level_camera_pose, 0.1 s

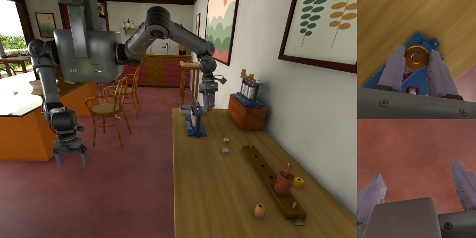R -447 519 662, 0 100 0, -100 0 -3, 94. L 179 321 934, 11 98 -14, -79 1 -61, 33. Base. Camera 1303, 1 40 92, 100 -4 0
R388630416500600500400500497094 L545580483511598486421501439033 B500500500

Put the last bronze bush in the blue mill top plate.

L537575491508599485411500455021
